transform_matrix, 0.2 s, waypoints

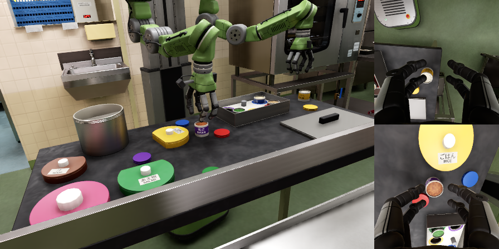R 501 -208 83, -16 1 -99, -99 3 16, 45, tips 19 -30 146, 18 31 147, -18 31 147, -18 -31 147. L 448 409 125, 0 0 -100, 14 99 0, 41, tips 19 29 146, 18 -28 146, -18 -29 146, -18 29 146. Base. Camera 1144 -657 376, -79 48 -39, 54 84 -7
right matrix: -0.034 -0.987 -0.157 0.501 -0.999 0.033 0.006 -0.208 -0.001 0.158 -0.988 0.083; gripper: 0.045; thumb: 0.019 -0.030 0.146; index: 0.018 0.031 0.147; middle: -0.018 0.031 0.147; ring: -0.018 -0.031 0.147
left matrix: -0.991 0.137 0.003 0.448 0.137 0.991 0.003 0.409 -0.002 0.003 -1.000 0.125; gripper: 0.041; thumb: 0.019 0.029 0.146; index: 0.018 -0.028 0.146; middle: -0.018 -0.029 0.146; ring: -0.018 0.029 0.146
base: 0.000 0.000 0.000

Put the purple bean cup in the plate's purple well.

right matrix: -0.034 -0.987 -0.157 0.501 -0.999 0.033 0.006 -0.207 -0.001 0.158 -0.988 0.062; index: 0.018 0.030 0.147; middle: -0.018 0.032 0.146; ring: -0.018 -0.031 0.146
left matrix: -0.991 0.137 0.003 0.448 0.137 0.991 0.004 0.409 -0.002 0.004 -1.000 0.125; thumb: 0.019 0.028 0.146; index: 0.018 -0.029 0.146
